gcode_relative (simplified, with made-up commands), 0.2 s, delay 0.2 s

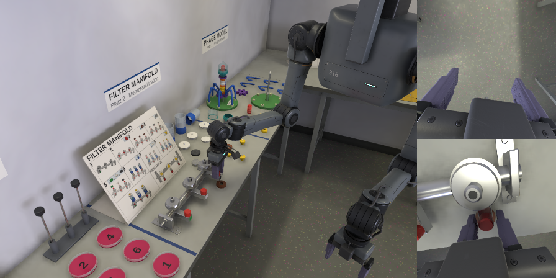R 436 -302 56, 0 0 -100, -93 -38 0, 34. L 437 275 61, 0 0 -100, 0 -100 0, 94. Base. Camera 1116 437 904, -54 -63 -56, -76 65 0

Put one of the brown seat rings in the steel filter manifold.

T1 G91 G1 X-0.8 Y-0.7 Z16.8 A-0.3 B-0.1 C-0.2 S56.5
